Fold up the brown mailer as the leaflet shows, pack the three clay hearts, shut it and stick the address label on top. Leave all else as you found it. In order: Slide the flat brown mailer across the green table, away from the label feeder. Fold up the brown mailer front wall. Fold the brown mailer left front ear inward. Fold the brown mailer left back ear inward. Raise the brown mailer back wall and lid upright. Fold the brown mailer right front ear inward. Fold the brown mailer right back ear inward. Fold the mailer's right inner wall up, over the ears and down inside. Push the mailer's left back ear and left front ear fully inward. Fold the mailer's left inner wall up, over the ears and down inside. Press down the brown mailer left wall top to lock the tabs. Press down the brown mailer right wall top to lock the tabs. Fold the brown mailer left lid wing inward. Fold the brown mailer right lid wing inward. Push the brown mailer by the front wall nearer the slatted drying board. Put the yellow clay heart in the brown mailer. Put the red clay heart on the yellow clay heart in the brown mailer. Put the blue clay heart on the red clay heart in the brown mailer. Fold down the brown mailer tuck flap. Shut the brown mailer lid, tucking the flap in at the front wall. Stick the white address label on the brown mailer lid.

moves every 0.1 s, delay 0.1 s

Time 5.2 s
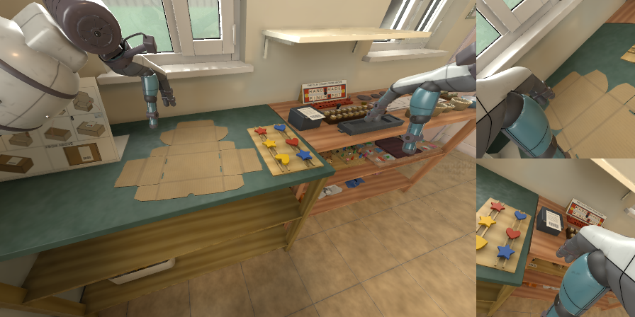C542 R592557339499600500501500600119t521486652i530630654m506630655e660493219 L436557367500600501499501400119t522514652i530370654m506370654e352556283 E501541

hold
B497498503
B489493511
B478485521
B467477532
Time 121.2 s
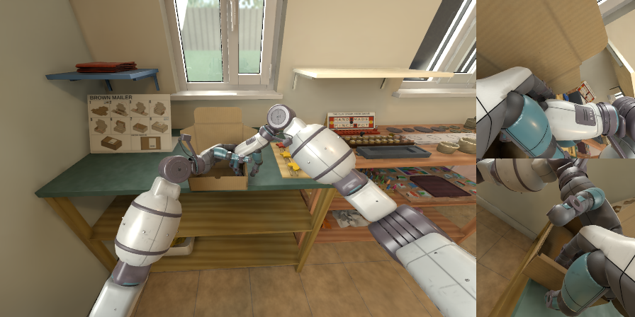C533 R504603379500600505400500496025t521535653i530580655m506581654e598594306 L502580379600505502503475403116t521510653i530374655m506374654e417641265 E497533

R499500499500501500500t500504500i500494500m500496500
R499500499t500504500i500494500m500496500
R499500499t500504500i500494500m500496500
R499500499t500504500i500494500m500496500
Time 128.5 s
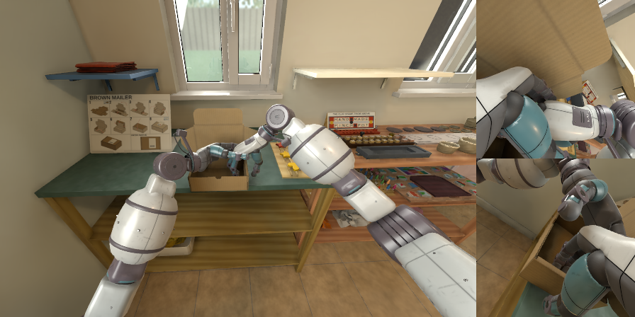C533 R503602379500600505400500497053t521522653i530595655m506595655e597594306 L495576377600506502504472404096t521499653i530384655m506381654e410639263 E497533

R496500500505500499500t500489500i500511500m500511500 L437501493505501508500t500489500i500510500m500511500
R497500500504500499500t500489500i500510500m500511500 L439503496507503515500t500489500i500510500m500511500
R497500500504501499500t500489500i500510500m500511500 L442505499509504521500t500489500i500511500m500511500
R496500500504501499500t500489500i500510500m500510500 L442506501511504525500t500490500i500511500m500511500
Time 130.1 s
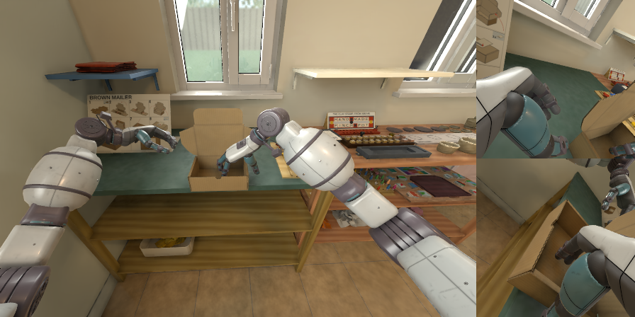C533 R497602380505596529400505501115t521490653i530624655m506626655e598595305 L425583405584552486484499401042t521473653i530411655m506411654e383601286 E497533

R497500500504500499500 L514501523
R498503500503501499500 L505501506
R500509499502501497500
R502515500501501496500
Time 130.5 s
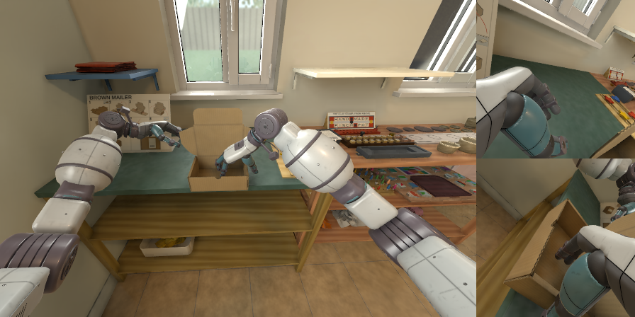C533 R496602381507594533400506502115t521490653i530624655m506626655e598596305 L429584415583553484482499402042t521473653i530411655m506411654e387597292 E497533

R504518501500501496500
R504519501500501496500
R504525502500502495500
R503527503499502493500
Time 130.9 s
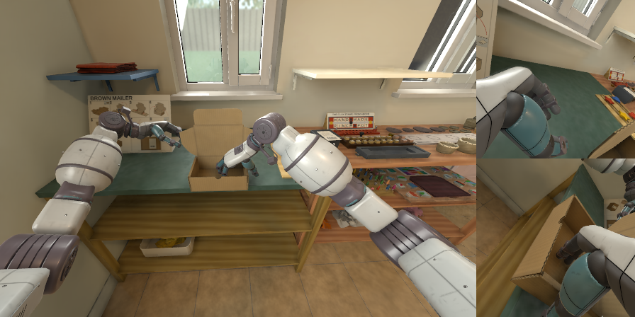C533 R497606381509593535400508503117t521490653i527628654m506626655e599598304 L430583415583553485482499402042t521473653i530411655m506411654e387598293 E497533

Ri504497501
Ri504495501
R501524505499502491500i505495501
Ri505495501
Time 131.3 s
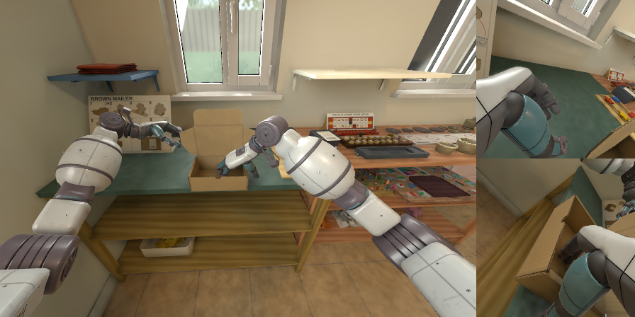C533 R497606381506594534400505503117t521490653i526628653m506626655e600599303 L430583415583553485483499402042t521473653i530411655m506411654e387598293 E497533

Ri506495501
Ri507496500
Ri507497500 L499504504
Ri508496500 L499505505
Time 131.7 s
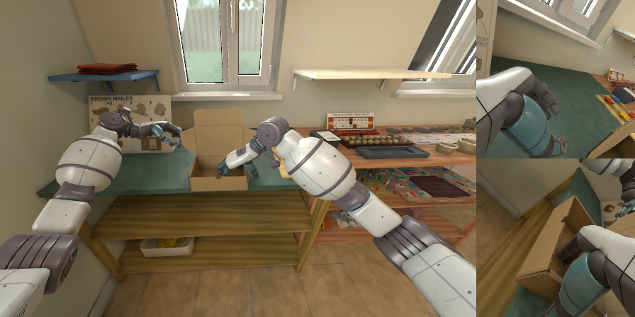C533 R497607381505594535400504504119t521490653i526634651m506626655e600599303 L430583415583553485483500402042t521473653i530411655m506411654e387598293 E497533

R499522503i508490503 L499506506
Ri509487505 L499505506
Ri509485506 L499504505
Ri509482506
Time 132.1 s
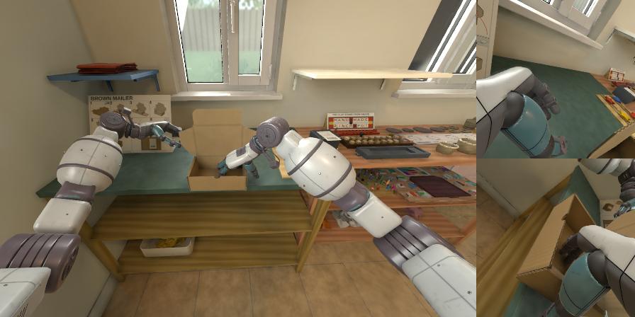C533 R497607381505594535400504505119t521490653i527636650m506627655e600599303 L429584416583553485483499402042t521473653i530411655m506411654e387597293 E497533

Ri509480507
R501522502i510478507
Ri510476507 L508503500
Ri510475507 L526504496500500499500
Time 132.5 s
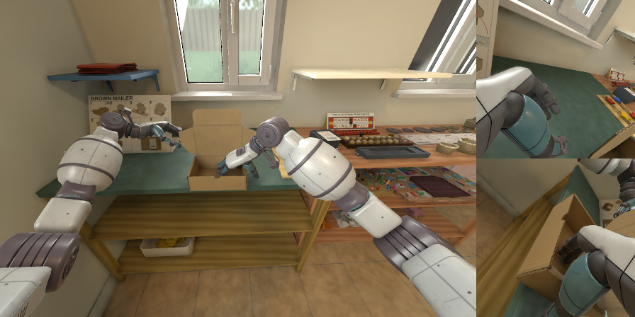C533 R497607381505594535400504505119t521490653i527635651m506626655e600599303 L430584416583553485483499402042t521473653i530411655m506411654e388598293 E497533

Ri510474507 L533505490
Ri510473507 L521504485500499500500
Ri509471507 L504502482500497500500
Ri509469507 L497503480500496499500
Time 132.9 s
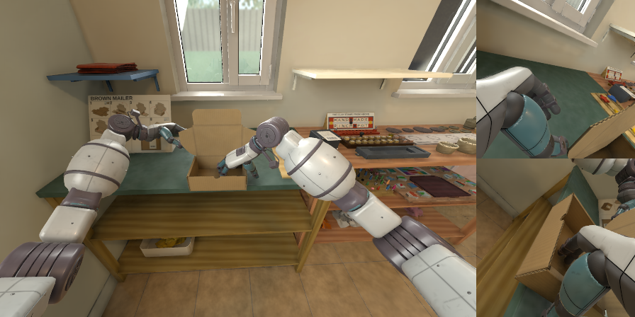C533 R497607381505594535400503506119t521490653i529633652m506626655e600600303 L439584409584553487485500401041t521473653i530411655m506411654e387605287 E497533

Ri509468507 L499504479500495499500
Ri509468506 L502504480499494500500
Ri508468506 L506504481499493500500t500504501
Ri507467506 L510504482499492499500t500505501
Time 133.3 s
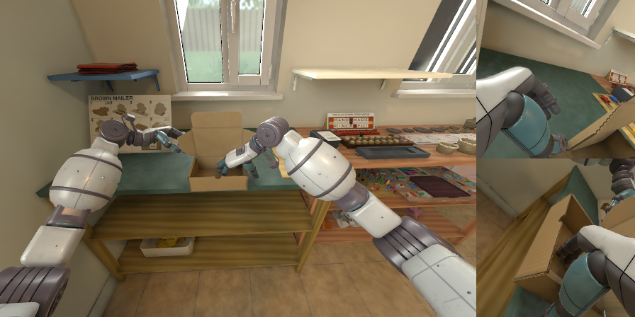C533 R496606381505594535400503506118t521490653i530631653m506626655e600600303 L440585401584553494493500400038t521469653i530411655m506411654e382613277 E497533

Ri507467505 L514503485499493499500t500507501
Ri507466505 L518501490500494500500t501507501
Ri507466505 L521500496500496500500t501507501
Ri507466505 L523501501
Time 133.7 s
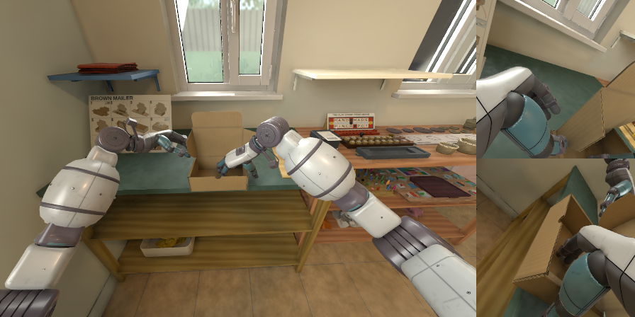C533 R496606381504594535400503506117t521490653i530628654m506626655e600600303 L447584395585553503503501400042t520473653i530411655m506411654e382618272 E497533

Ri506466505 L519500504
L511501505t502503500
Lt502502500
Ri506465504
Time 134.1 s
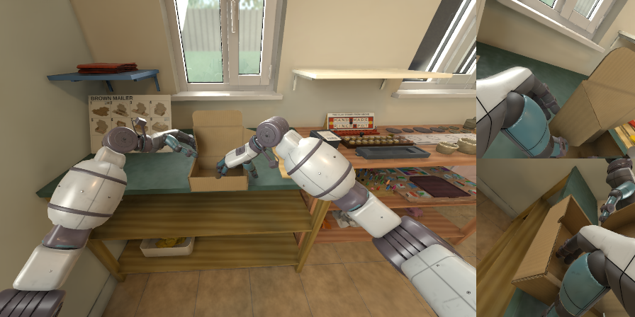C533 R496606381504594535400503505117t521490653i530627654m506626655e600600303 L451584396585553503503500400045t520476653i530411655m506411654e384618273 E497533

Lt502500500
Ri506465504 Lt503499500
L504503502t501497500i500503500m500503500
L510502501499499500500t501493500i500507500m500507500
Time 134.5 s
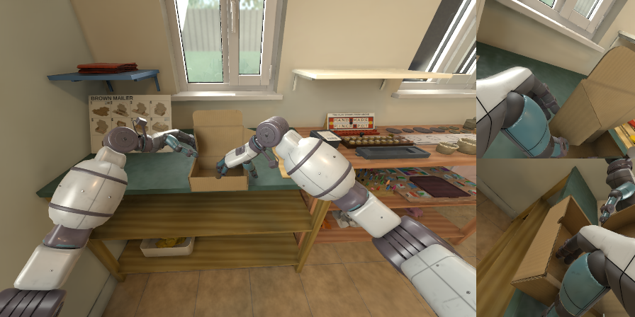C533 R496606381504594535400503505116t521490653i530627654m506626655e600600303 L452584396585553503503500400043t521474653i530412655m506412654e384618273 E497533

L514502501499498500500t500490500i500509500m500509500
Ri506465504 L515502503t501489500i500510500m500510500
L514502505t501501500i500502500m500501500
L513503507t502491497i500506498m500503498
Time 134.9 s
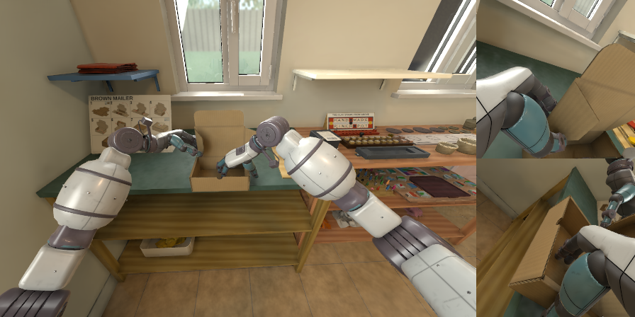C533 R496605381504594535400502505114t521489653i531621656m506626655e600600303 L457583396585553504505500400028t520468653i530420655m506419655e386619274 E497533

Ri505471502 L510504507t503478493i500512495m500506496
Ri505473503 L508504507t503480494i500511496
Rt501502501i505475503 L506503507t502483495i500512496m500507498
Ri505477503 L505502507t501490497i500510497m500506499
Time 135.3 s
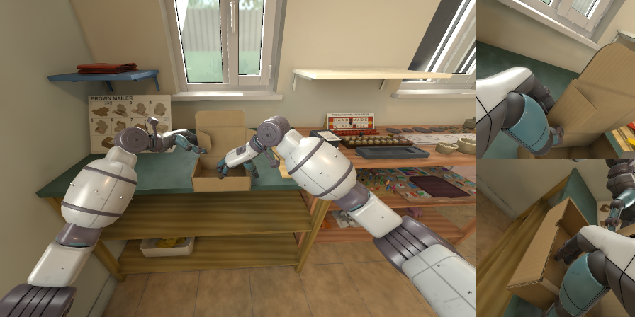C533 R497605381504594535400502505115t521488652i531620656m506626655e600599303 L460584397585553504505500400005t522452649i530428652m506425651e388619276 E497533

Ri505478502 L503502506t501492498i500510498m501505500
Rt500505501i502493501m500499500 L502503505t501490497i500509497m501505499
Rt500511503i500495501m500496500 Lt502487496i500511497m500505499
Rt500516503i499493501m500494500 Lt502485495i500511496m500506498
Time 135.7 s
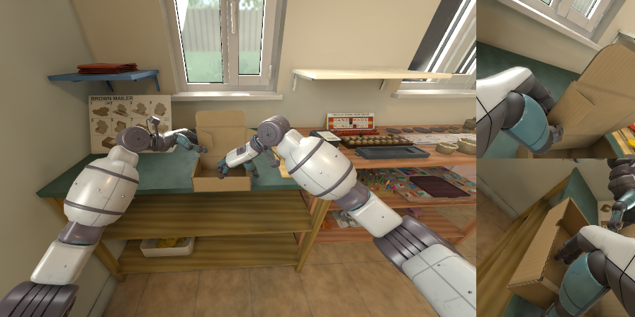C533 R497606381504594535400503504111t521492653i529622656m506625655e600599303 L460583398585553504505500400002t521452650i530431652m506429652e388619277 E497533

Rt500508502i501495501m500497500 Lt502484494i499512496m500506498
Rt501501501i502495501m500498500 L504503503t501491497i500507498m500504499
Rt501497500i503495501 L508503500t500499500i500501500m500500499
Rt501498500i503495501m500501500 L507503498t500501500i500499500m500499500
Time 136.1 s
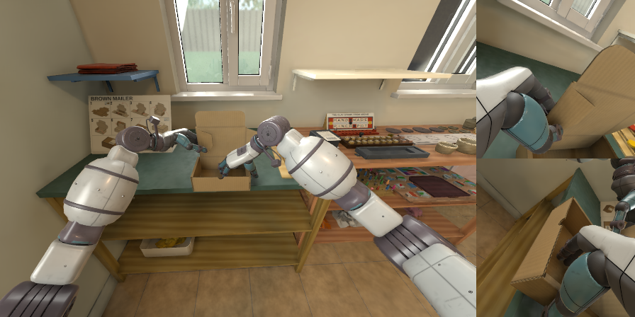C533 R498606381506594534400505503111t520492653i526626654m506621655e600599304 L460583398585553505506500400003t520452650i530430653m506427653e388619276 E497533

Rt501501500i504495501 L500503497500501500500t501501500
Rt501501500 L490504498t502501500i500499499m500501499
Rt501501501m500501500 L480504498t502501500m500502499
Rt502503501 L472504498t502504500i500498499m501500498
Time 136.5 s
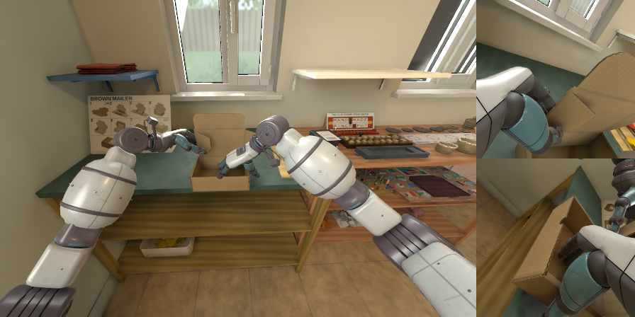C533 R497606381507594534400506503115t520491653i525631652m506622655e599598304 L457583396585553504505501400011t521455651i530426653m506423654e386619274 E497533

Rt501505502i504488504m500499500 L465504498t501512501i500491500m501493499
Rt500498499i505493503m500504499 L462504498t501519502i500484501m500487500
Ri506492504m500504500 L463503500t500519502i500480501m500483500
R500519504499501490500t500497499i507490504m500504500 L465501492502503503500t500514501i500482501m500487501
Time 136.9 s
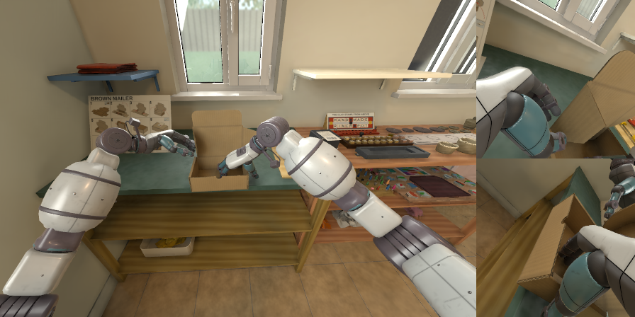C533 R497607381506594535400505504119t521490653i524634651m506625654e600599303 L443583394585553504505501400044t522473652i530409654m506409653e379618270 E497533

R499512503499500493500t501499500i508488505m500503500 L468499474507511510500t499511501m500490501
R500504502499500495500i506487504 L474496460511517515500t500511501i500493501m500492501
R500497501499499496500i506486505m500501500 L488494457514520517500t500511500i500493500m500491500
R501484499499498497500i507486504m500499500 L500495459515521518500t500511500i500491500m500490500
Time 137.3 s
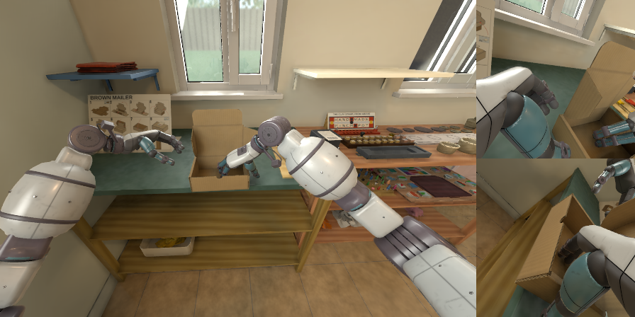C533 R498605381504594534400503503118t522489653i529627654m506627654e601599302 L433582379574567497484514402071t521487653i530395655m506396654e369614261 E497533

R503468498i505490503 L507497462515521518500t500511500i500490500m500489500
R503452497500500498500t500501500i500501500 L508498462514521519500t500511500i500489500m500489500
R503445495i497510497 L508499462514522519500t500511500i500490500m500489500
R503453495i497510497 L507499469512518515500t500511500i500490500m500489500
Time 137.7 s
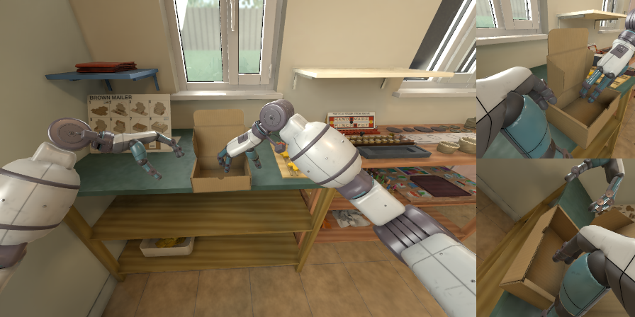C533 R499588379505594534400505502112t522490653i532619657m506626654e600590307 L435582363551586495451525416099t521502653i530381655m506382654e363609258 E497533

R502475498 L504500484506510508500t500508499i500494500m500491500
Li500496500m500495500
L501501501t500502500
hold
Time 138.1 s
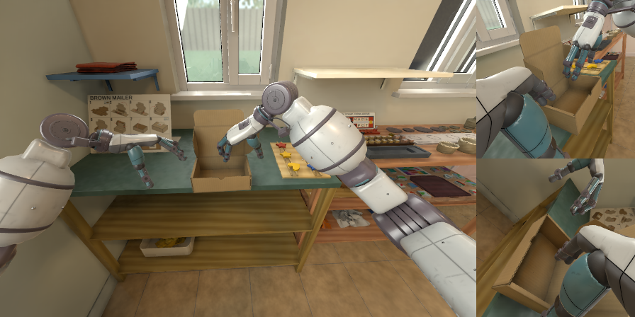C533 R499582379506594534400506502113t522490653i530621656m506626654e599587309 L436582358545589496443525422116t521510653i530373655m506374654e361608257 E497533

hold
R500499499 L500498498
R501499499 L500497497
R501500499 L500497497
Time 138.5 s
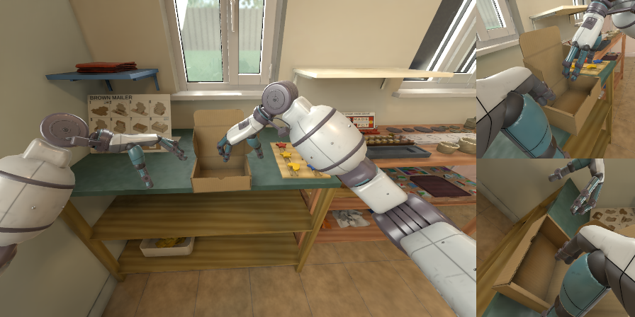C533 R499582378506594534400506502113t522490653i530622656m506626654e599587309 L436581358545589496442525422116t521510653i530374655m506374654e361608257 E497533

hold
hold
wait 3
R500500500 L500499499
L500498497
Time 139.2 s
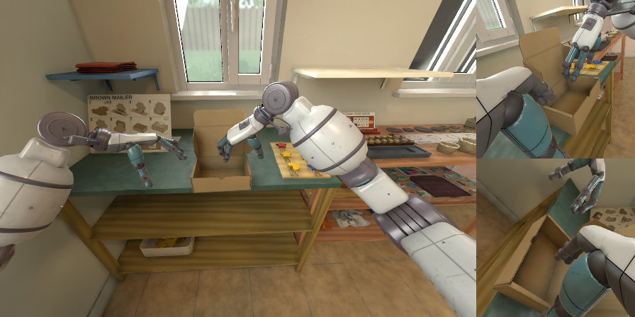C533 R499582378506594534400506502113t522490653i530622656m506626654e599587309 L436580357545589496442525422116t521510653i530374655m506374654e361608257 E497533

L500498497
hold
R500500500
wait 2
R522500501494505505500t500505500i500503498m500496500 L511500500506508507500
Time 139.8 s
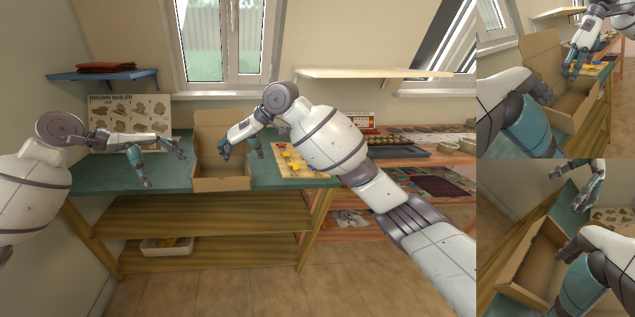C533 R499582378506594534400506502113t522490653i530622656m506626654e599587309 L436580356545589496442525422116t521510653i530374655m506374654e361607257 E497533

R545500503488510510500t500509500i500500498m500493500 L521499499511515514500
R560500505485513513500t499511500i500496498m500490500 L528498499514518518500
R559501505485514513500t499511500i500494498m500489500 L528498499514517518500
R552500507485514513500t500510500i500493499m500489500 L525499499514518517500
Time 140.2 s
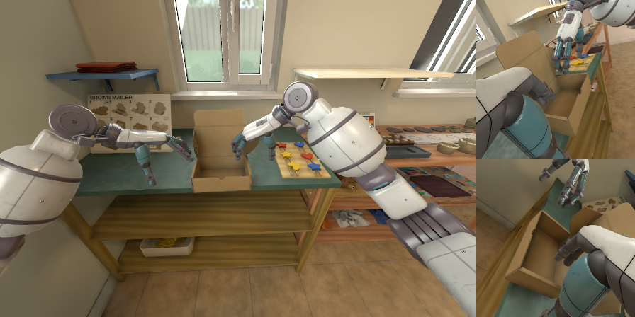C533 R519582379494599515402491518093t521503653i530617654m506616654e611590300 L444580357523597504421521442116t521510653i530374655m506374654e363603266 E497533

R544501509485514512500t500511500i500492500m500489500 L524500501514518517500
R533501514484515512500t500511500i500491500m500490500 L525501506514518517500
R522502518484515512500t500511500i500490500m500489500 L525501511513518517500
R511502521484515512500t500510500i500489500m500489500 L524501519513518517500
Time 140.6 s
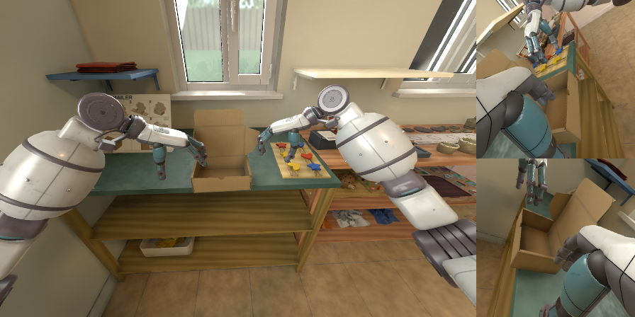C533 R533582383480598498410482539071t521514653i530607654m506603654e616593296 L453580359504598519407510465116t521510653i530374655m506374654e369597277 E497533

R505502522484515512500t500509500i500489500m500489500 L521503526512517516500
R501502523485516512500t500508500i500489500m500495500 L514511535508512511500
R501502524485516512500t500501500i500495500m500495500 L506520540504506505500
R499503525485516512500t500501500i500496500 L502531530
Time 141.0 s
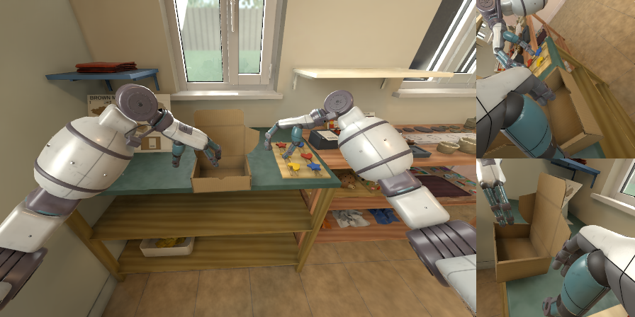C533 R534582393458589481426479564047t521525653i530593654m506592654e612595297 L459584374490594532401494486116t521510653i530374655m506374654e377593287 E497533

R497503525485516512500i500499500m500499500 L501539515501500500500
R495503525485516512500t501512498i500492499m500497499 L500542505
R492502526485516512500t500501500i500498500m500499500 L500538502501499501500
R487503529485516512500t500505500i500497500m500498500e486503507 L499532501500498503500
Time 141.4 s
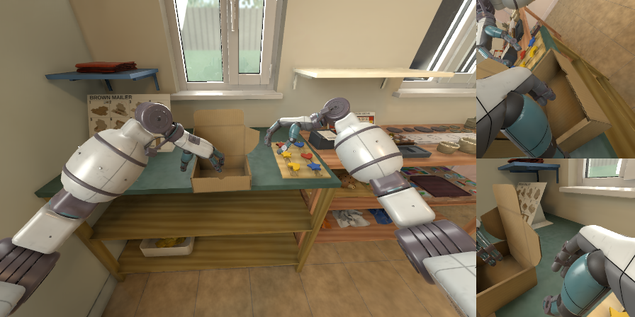C533 R532582402441576474444484581038t522530652i530588654m506589654e607597300 L460598378490594533401494486116t521510653i530374655m506374654e379600284 E497533

R484504532485516512500t499496501i500502501m500501501 L497526501500498504500
R481505532485516512500 L496522500500498505500
R481505530486516511500t500497500 L495524500499498505500
R487505521491511507500 L497524501498499505500i502504501
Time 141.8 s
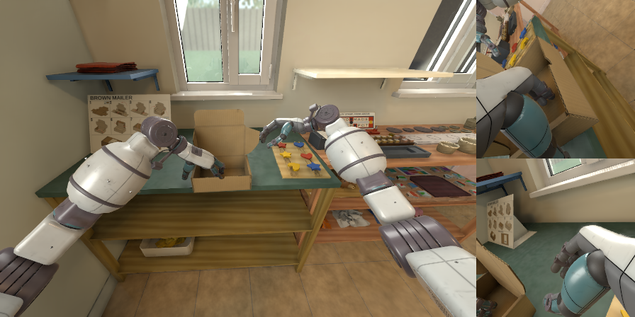C533 R525582415423558473465496594041t521528653i530589655m506589655e599598304 L459606379486593534402491484118t521510653i527370653m506374654e378602282 E497533

R495504511 Li503507502
L500521504i504510503
Li505511504
R500503503 Li505512504
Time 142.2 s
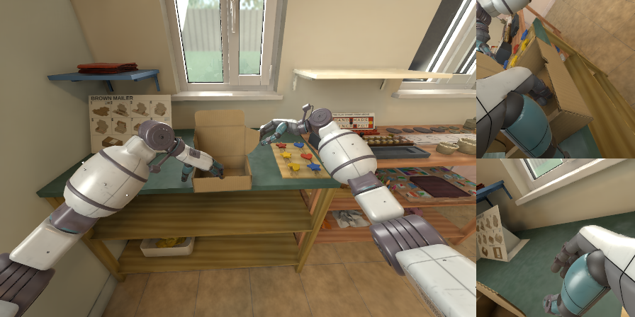C533 R523583419419553476471500596042t521527653i530589655m506589655e598598305 L458607378490594534401495485119t521510653i525368652m506374654e377603281 E497533

Li506513504
R500504504 L500520504498498510500i506514504
R500505505 Li507515504
R500505506 Li507516505
